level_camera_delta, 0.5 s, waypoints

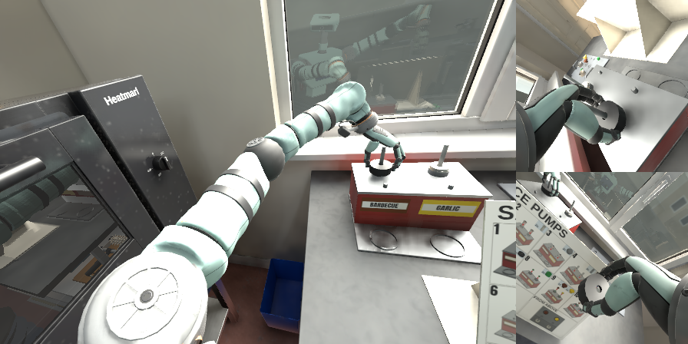R 566 202 33, -1 100 1, 33 0 94, 47, tips 14 9 105, 19 69 105, 6 69 105. L 289 343 478, -1 100 -1, -90 -1 43, 47, tips 13 -10 105, 20 -69 105, 6 -69 106. Base. Head 54 26. Camera 498, -9 54 84, 99 17 0

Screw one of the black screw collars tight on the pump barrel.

R500500499499499499486t500520497i499490499m500490498 L499500499500501501506t500503500i500497500m500497500 B500500500
